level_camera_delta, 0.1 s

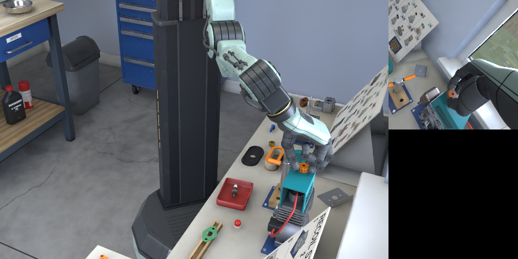R 263 658 892, 0 100 0, 100 0 -1, 17, tips 17 39 147, 32 74 148, 7 76 149, -13 49 72. Camera 887, 0 53 85, 100 0 0

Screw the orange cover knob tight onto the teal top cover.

R502500499500530500485t508538482i497483493m500480491r500501497
